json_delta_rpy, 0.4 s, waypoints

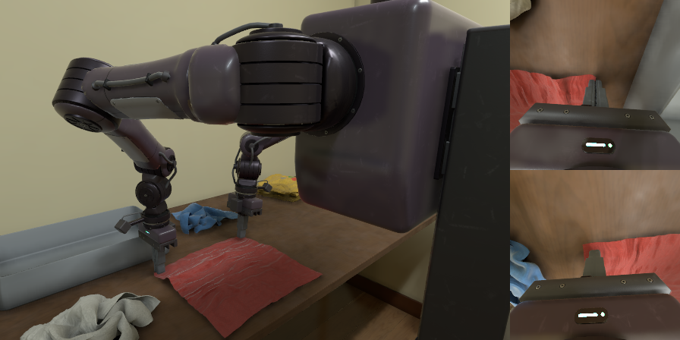R 534 -130 822, -1 13 -99, -100 -2 0, 0. L 532 149 814, 0 -2 -100, 100 2 0, 1. Base. Camera -186 503 1271, 70 -67 -25, -69 -73 2

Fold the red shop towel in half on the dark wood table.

{"right": {"position": {"x": -0.3, "y": -0.2, "z": 6.3}, "rotation": {"roll": -3.4, "pitch": 2.3, "yaw": -0.5}, "grip": 0.29}, "left": {"position": {"x": -0.9, "y": 1.3, "z": -3.0}, "rotation": {"roll": 0.0, "pitch": 0.1, "yaw": 0.0}}}
